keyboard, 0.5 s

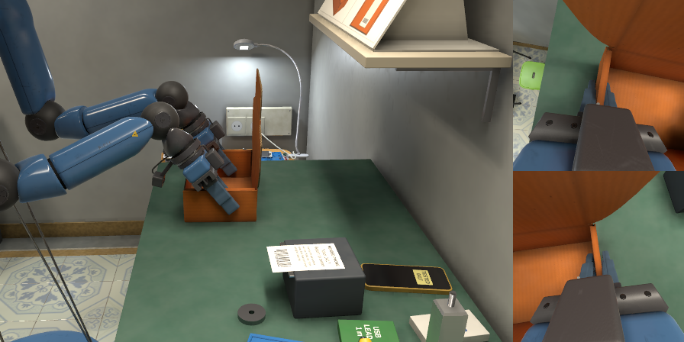R -47 500 987, 62 78 -7, 5 -13 -99, 16. L -59 514 1214, 59 80 4, 6 0 -100, 14. Base. Camera 542, 1 40 92, 100 -1 0

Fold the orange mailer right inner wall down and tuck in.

R> a1 f18 s2 i1 x4 L> x4
